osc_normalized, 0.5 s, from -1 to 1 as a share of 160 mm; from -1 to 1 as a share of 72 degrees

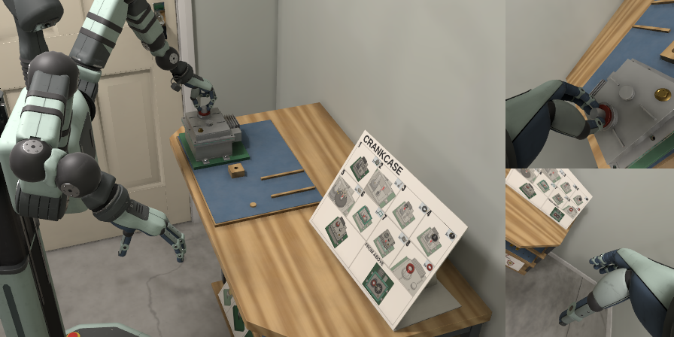R 316 -464 405, 0 0 -100, 100 0 0, 81, tips 13 -10 103, 18 89 104, 3 90 105, -11 90 102. L 394 454 148, 0 -1 -100, -97 -26 0, 14, tips 13 -26 103, 19 -53 105, 5 -53 103, -8 -34 53. Base. Camera 442 -1319 1190, 5 81 -58, 100 -6 0

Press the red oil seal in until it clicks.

[-0.002, -0.005, -0.001, 0.000, 0.000, 0.000, -1.00, 0.000, 0.000, 0.000, 0.000, 0.000, 0.000, 0.000, 0.000, 0.000, 0.000, 0.000, 0.000, -0.003, -0.001, -0.054, -0.006, 0.000, 0.000, 0.67, -0.007, 0.056, 0.020, 0.004, -0.014, 0.005, 0.000, -0.019, 0.010, 0.000, -0.007, -0.020, 0.000, 0.000, 0.000]
